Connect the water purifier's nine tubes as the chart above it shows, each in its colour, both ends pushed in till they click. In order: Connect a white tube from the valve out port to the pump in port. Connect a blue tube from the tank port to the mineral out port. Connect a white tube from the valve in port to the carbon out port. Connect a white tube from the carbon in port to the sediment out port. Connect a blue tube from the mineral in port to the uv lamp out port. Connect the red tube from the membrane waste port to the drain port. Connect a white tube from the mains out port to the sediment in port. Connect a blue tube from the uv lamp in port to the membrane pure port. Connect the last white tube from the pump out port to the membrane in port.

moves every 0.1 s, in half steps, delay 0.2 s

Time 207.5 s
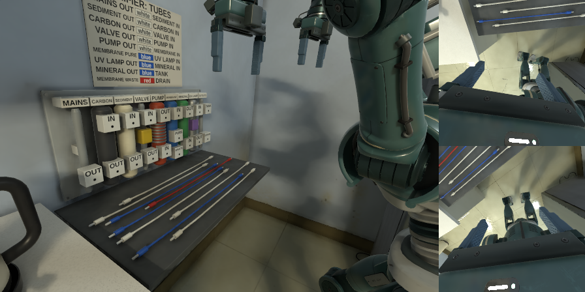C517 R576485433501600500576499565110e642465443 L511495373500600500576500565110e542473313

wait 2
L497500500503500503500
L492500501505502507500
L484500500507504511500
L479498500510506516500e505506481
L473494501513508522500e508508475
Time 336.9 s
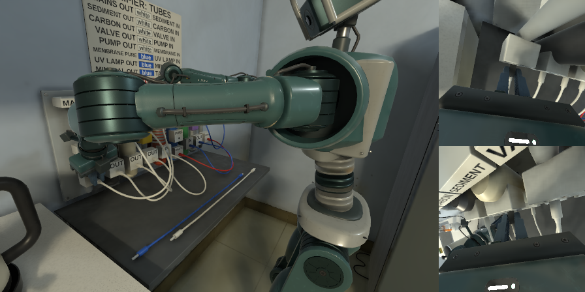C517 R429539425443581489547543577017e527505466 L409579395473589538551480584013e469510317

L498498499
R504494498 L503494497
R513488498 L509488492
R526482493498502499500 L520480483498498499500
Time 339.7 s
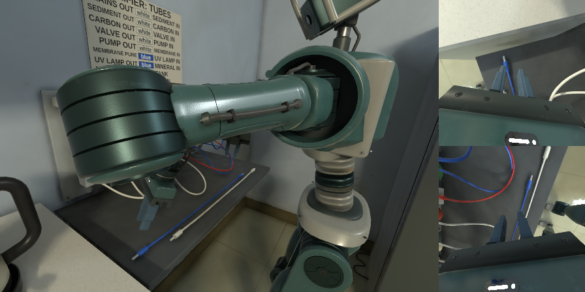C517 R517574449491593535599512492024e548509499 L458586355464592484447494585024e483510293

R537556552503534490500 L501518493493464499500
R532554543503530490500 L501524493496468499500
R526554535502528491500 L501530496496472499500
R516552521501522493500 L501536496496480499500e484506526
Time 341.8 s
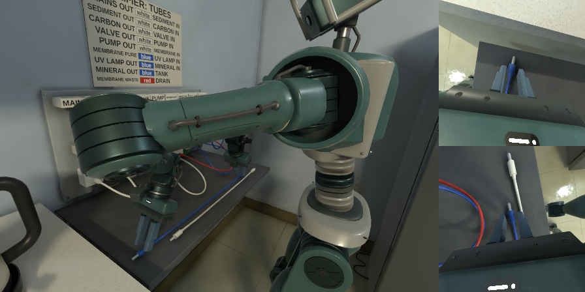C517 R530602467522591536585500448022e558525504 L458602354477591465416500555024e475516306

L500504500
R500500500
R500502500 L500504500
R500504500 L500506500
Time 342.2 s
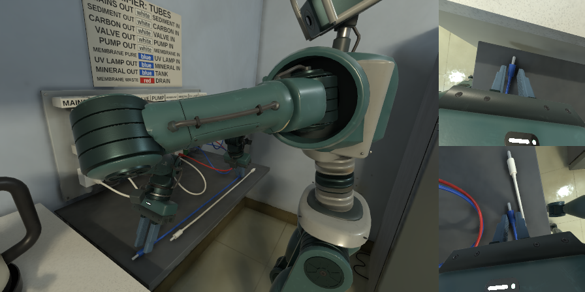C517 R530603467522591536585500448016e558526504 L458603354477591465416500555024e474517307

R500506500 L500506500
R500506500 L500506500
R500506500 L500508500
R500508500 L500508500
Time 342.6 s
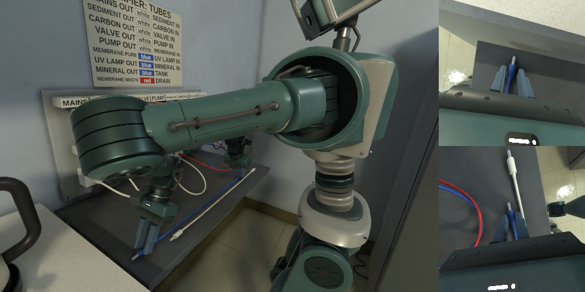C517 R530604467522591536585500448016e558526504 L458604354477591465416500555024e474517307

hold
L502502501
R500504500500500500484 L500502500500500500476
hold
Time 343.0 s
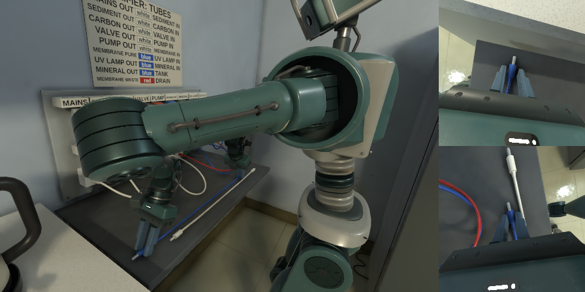C517 R530605467522591536585500448016e558527504 L458605354477591465416500555024e474518307

hold
hold
hold
hold
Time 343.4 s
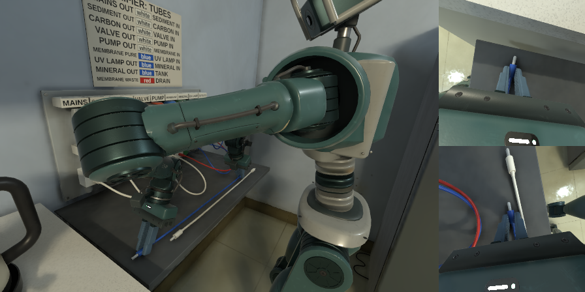C517 R530605466522591536585500448013e558527504 L458605354477591465416500555013e474518307

R496496502 L500494500
R496484502 L502484501
R496464502500498500500 L497464503500502500500
R493446502500494500500 L497446503500506500500
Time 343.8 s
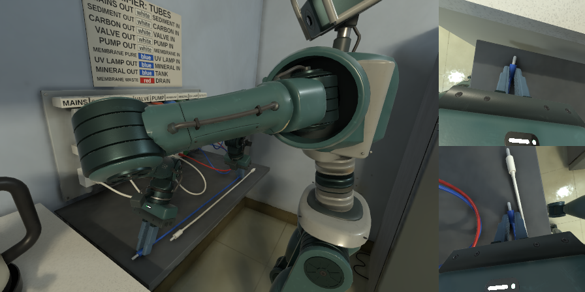C517 R530605467522591536585500448013e558527504 L458605354477591465416500555012e474517307

R489432507500488500500 L496432507500512500500
R484422510500482500500 L497424513500518500500
R484418510500474500500 L497424519500526500500
R485418511500468500500 L501428524500530500500
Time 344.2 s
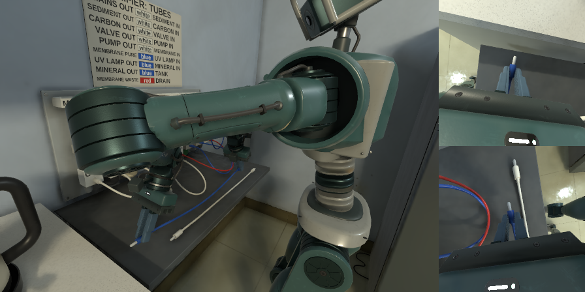C517 R528594467520591537588500452013e559521506 L457594355475591466419500559012e476513304

R489424509500466500500e506438508 L504434529500534500500
R494426508501464498500e508424506 L509436533500536500500e501488498
R494426508501462498500e515428507 L512436536500536500500e497474503
R495428506500464500500 L515442538500536500500e494468510
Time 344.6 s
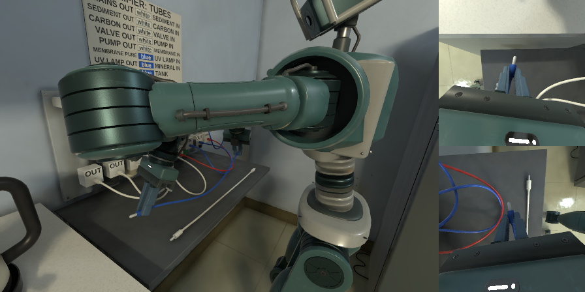C517 R525576470511591540596501473013e560509508 L457578360468591472434500575012e477508302

R496436507500466500500 L521450549500536500500
R498444509500466500500 L528462560500534500500
R499454510500468500500 L536474575500532500500
R501462511500470500500 L547486587500530500500
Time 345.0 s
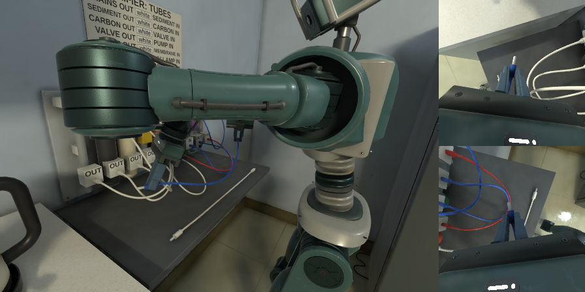C517 R524561471499591542600501501013e565496510 L461565369462591482457500590012e475503304

R502466513500470500500 L552492594500528500500
R504466511500470500500 L555494596501528498500e471488606
R507468511500472500500 L555494596501528498500
R504468511500472500500 L552494596500530500500
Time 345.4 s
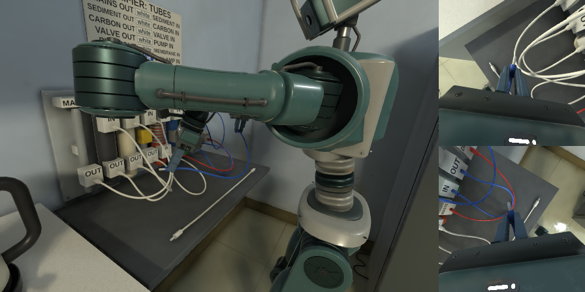C517 R524552473489591541597501525013e573491513 L471561387458590491479500598012e468501321

R498470514500472500500 L548498598500530500500
R493472518500472500500 L543498601501528498500
R486476522500472500500 L536502603501528498500
R480480527500470500500 L528504607501530498500
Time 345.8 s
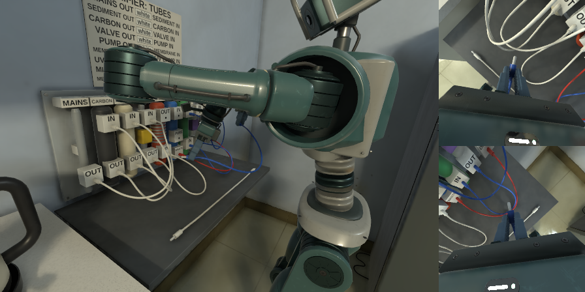C517 R525545476480591537589501545013e581489515 L483560408457590500501501600012e465499345

R476482529500470500500 L523506609503530500500
R474482528500472500500 L521506609502528501500
R471482528502472501500 L518506609500528500500
R469484531502472501500 L510506606501528498500
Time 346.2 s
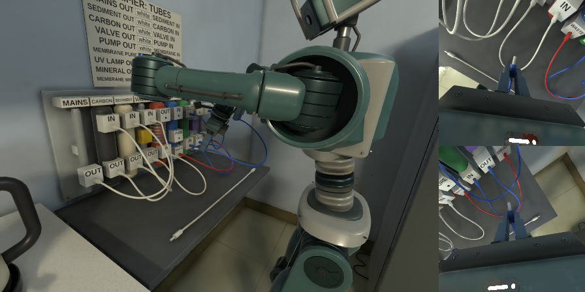C517 R521540481473591532577500564013e589490517 L490560431459591509522500597012e468500365

R458488535500476500500 L491506594503524500500
R447492539500480500500 L470506582503520500500
R434498541500484500500 L446506567503516500500
R426502545500488500500 L427504556503512500500
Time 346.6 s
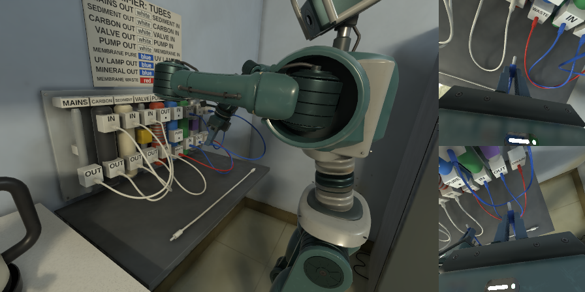C517 R513537488467591526563500578013e593491518 L492562454461591517541501591012e474502380

R423504545502490501500 L419504549502510501500
R427506543502492501500 L424504543502508501500
R441506536 L436506535
R454506529 L448506527500502500500
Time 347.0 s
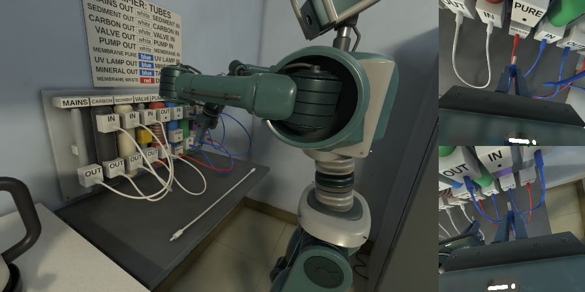C517 R498537498465591522554500584013e586493517 L479563467464591521550500587012e476503384

R469504518 L465504517
R481502510 L477502509
hold
L497500500
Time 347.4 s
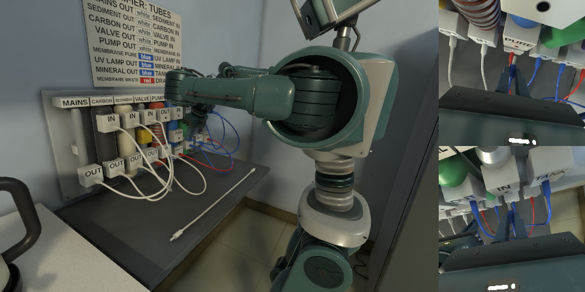C517 R487538504464591522553500585013e579494515 L468564474464591521552500585012e478505387

hold
R500502500
hold
hold
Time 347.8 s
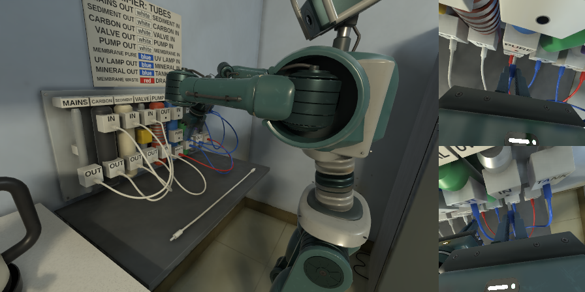C517 R486538505464591522553500585013e578494515 L467564474464591522552500585012e478506387

R500500500500498500500
hold
hold
hold
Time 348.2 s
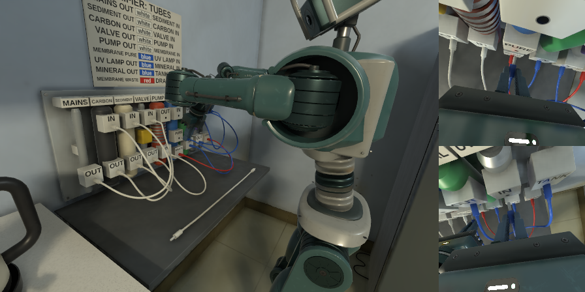C517 R486538505464591522552500585013e578494515 L467564474464591522552500585012e478505387

R497500500 L497502503
R495502503 L495504503
R493504505 L496504505
R493504505 L493504505
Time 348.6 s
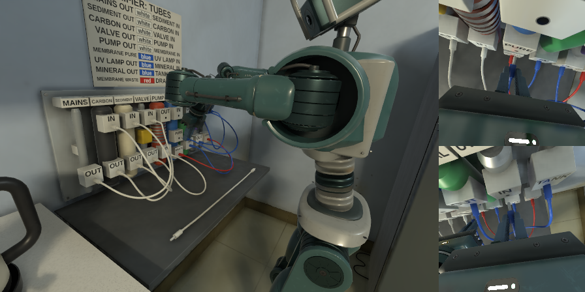C517 R486538505464591522552500585013e578494515 L466564474464591522552500585012e478506387

R493504505 L493502505
R492504506 L493502505
R490502505 L493502505
R492500504 L493502505
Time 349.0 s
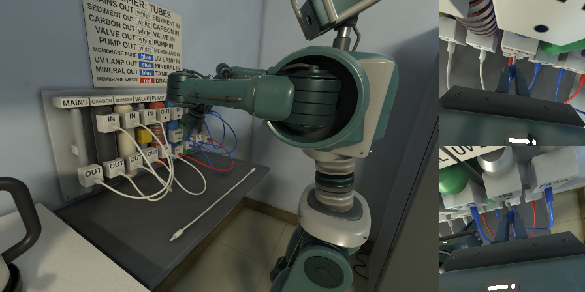C517 R485539506464591522552500585013e577494515 L465565475464591521552501585012e479506388

R493498505 L493500505
R493498505 L492498504
R492500504 L490500505
R490500505 L492500506
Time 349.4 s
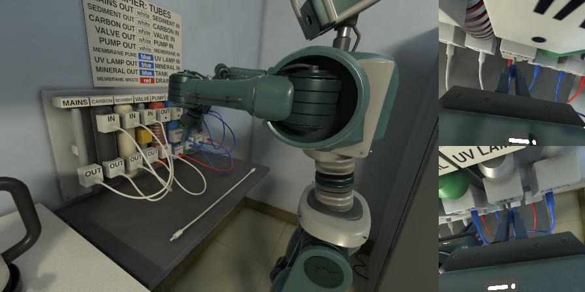C517 R483539507464591522552500585013e575494514 L464565476464591521552501585012e479507389

R492500504 L492500506
R495500503499500502500
hold
R496500502
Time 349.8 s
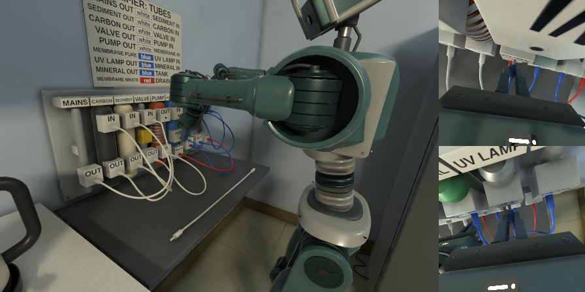C517 R482539508464591522552500585013e574494514 L463565477464591521552501586012e480507390

hold
R490500505 L493500505503500503500
R485500508502500504500 L488500508
R482500509503500505500 L484500510503502503500
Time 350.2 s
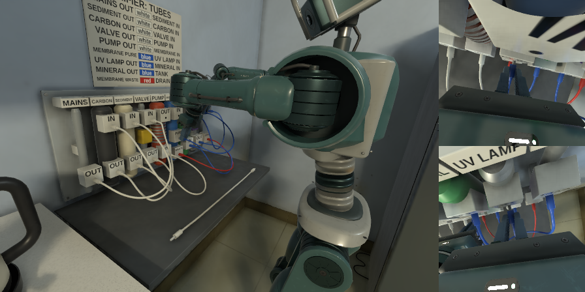C517 R482539508464591521552501585013e574495514 L462565477464591521552501586012e480507390

R484500510 L481502513
R480500512502498504500 L477502515503500505500
R476500513503500505500 L473502516505500507500
R476500513 L473502516
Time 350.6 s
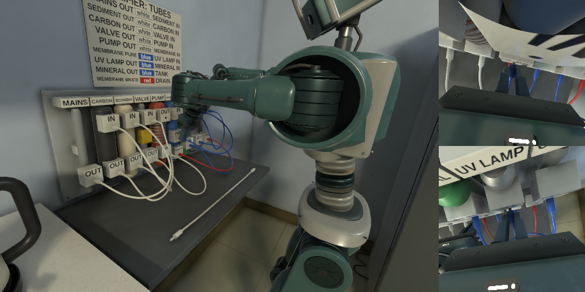C517 R480539508464590522553500585013e573495513 L461565477464591522552501585012e481507391

hold
hold
hold
R495500503500498503500 L493500505503500500500
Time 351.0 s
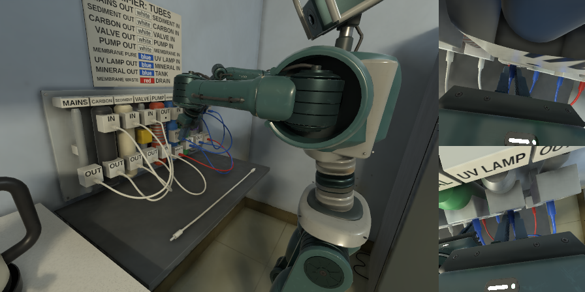C517 R479539509464590523553500585013e572495513 L460565478463590522552501585012e481508391

R503500497497498500500 L503500500501500498500
R504500495 L504500498
hold
hold
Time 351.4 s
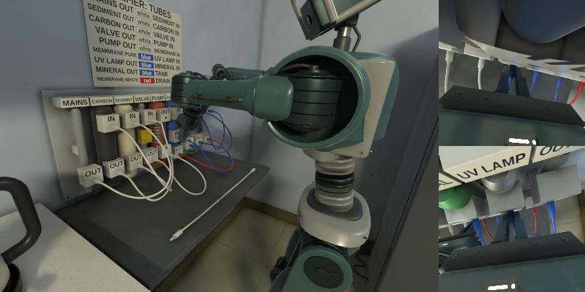C517 R479539509463590522552500585013e573495514 L460565478463590522552500586012e480507391

R501498498500500500500 B500500500
hold
L503500500498500499500
hold
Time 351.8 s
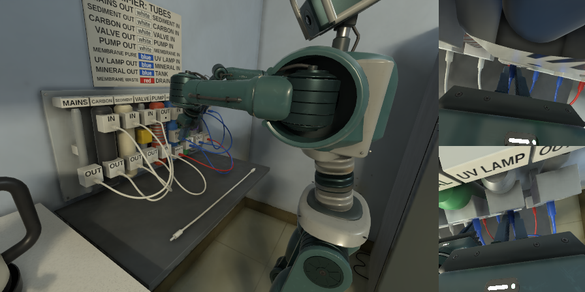C517 R479539509463590522552500585013e573495514 L460565478463590522552500585012e480507390

R500500500
hold
hold
hold
R501500498500500500512 L503500500500500500512
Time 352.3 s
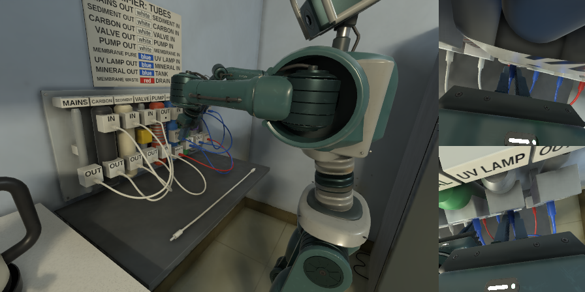C517 R479539509463590522552500585012e573495514 L460565478463590522552501586012e480507391

hold
hold
hold
hold
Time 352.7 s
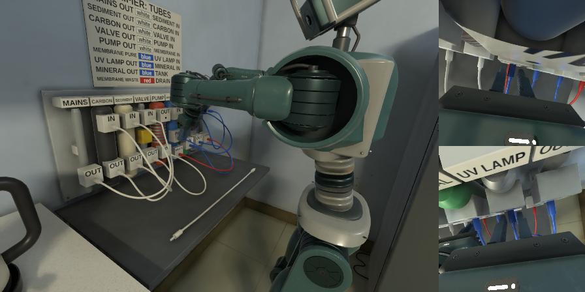C517 R479539509463590522552500585025e573495514 L461565478463590522552501586024e480507391

R503496500 L503496497
R510492495 L507492495
R517486489498502499500 L515484492
R526478485 L524478487
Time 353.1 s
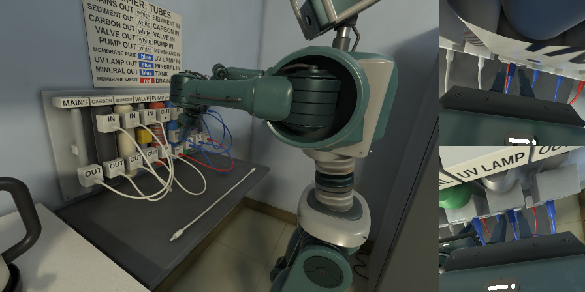C517 R480539509463590522552500585025e573495514 L461565478463590522552501586024e480507390

R538476477500504500500 L538476477500496500500
R554478467500508500500 L551478467500492500500
R569482459500512500500 L566484459498488499500
R578488454500514500500 L576490454498484499500
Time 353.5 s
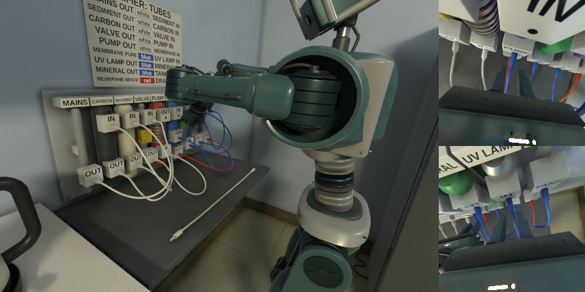C517 R487535504464591523554501584025e577493515 L468560474462590521550500587024e478504388

R584496453500516500500 L578496448498482499500
R585500452498518499500 L578498445498482499500
R579508456498522499500 L566504438498480499500
R571520463500524497500e521494502 L548512428498476499500
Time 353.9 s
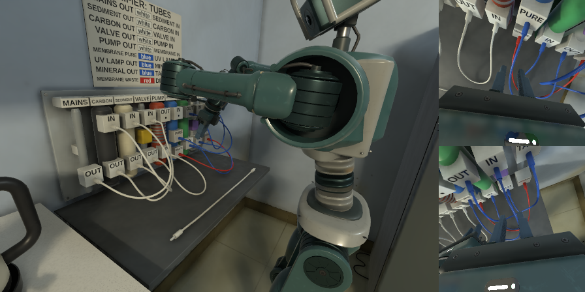C517 R504532495466590527563501577025e587492517 L484558463461590517540500592024e476500384

R563532472500526497500 L528520417498472499500
R556542480498530499500 L512528408498468499500
R550550484498532499500 L504532402497466500500
R548554486498532499500 L501534399497466500500
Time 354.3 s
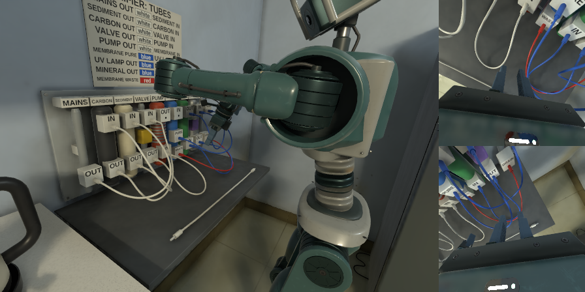C517 R519537487472590532577501564025e592491518 L493561447459591510522499597024e474500380

R547554487500532500500 L500536398498466499500
R545554491501532498500 L500536398498466499500
R539552491500532497500 L500534401498468499500
R534552494498532499500 L500532401497468500500
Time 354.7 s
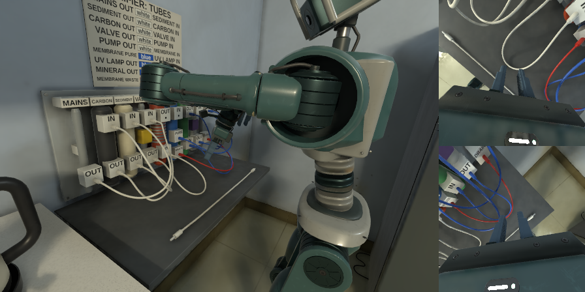C517 R530549485481590538590501544025e593495518 L493568425458591499497499600024e469503370

R529552496500532500500 L496532405499466502500
R529554496500534500500 L493532413500466500500
R531554495500534500500e486524498 L485530422498466499500
R531554495500534500500e486522498 L478530429498464499500
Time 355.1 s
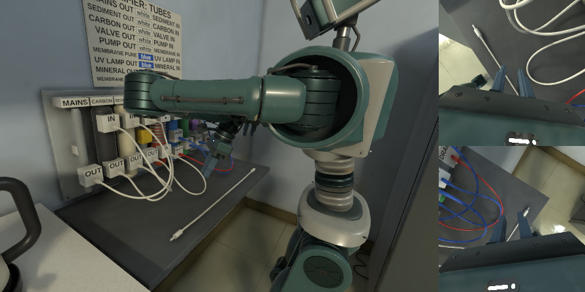C517 R537560483491591541598500521025e590501519 L492575404459591489473499596024e465508357

R528554495500534500500 L475528437498464499500
R524556499500536500500 L474528441499464502500
R519558503498536499500 L471530444499464502500
R513554503500534500500 L470526446500464500500
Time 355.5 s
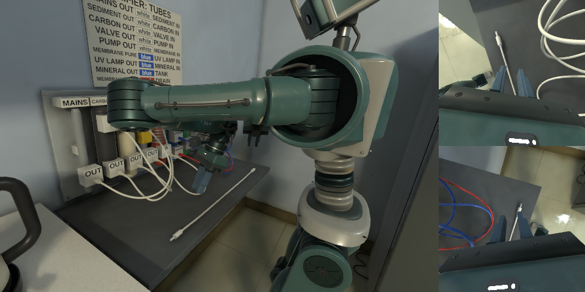C517 R544573482502591542600501494025e587506518 L487582389464591478448500585024e464512342

R510554503500534500500 L471528444500464500500
R509554505500534500500 L474528447500466500500
R506554505500530500500 L478532455500470500500
R505554504500524500500 L483536467500474500500
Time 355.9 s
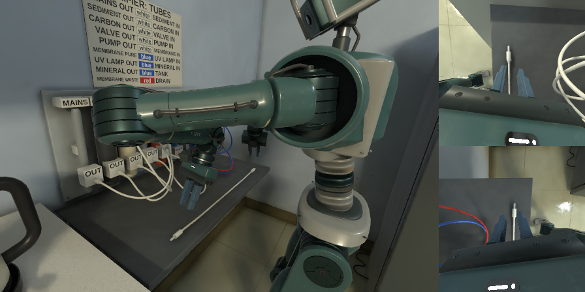C517 R546585483514591540595500468025e585513518 L481588377471591470427500568024e466515329

R504548501500518500500 L490538478500480500500
R503542500499514502500 L496536489500488500500
R502532501499508502500 L498530496500492500500
R500520500500504500500 L500520500
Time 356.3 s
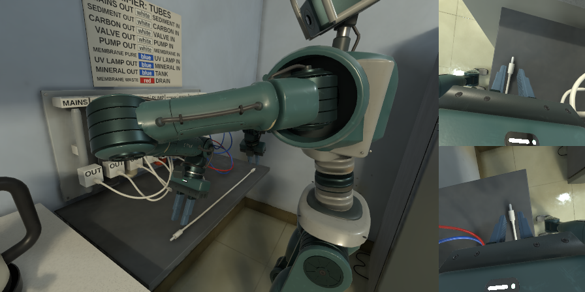C517 R547596484520591537588500452025e583520516 L477596370477591465416500554024e468518322

R501510498 L502512501500498500500
R500504500
hold
hold
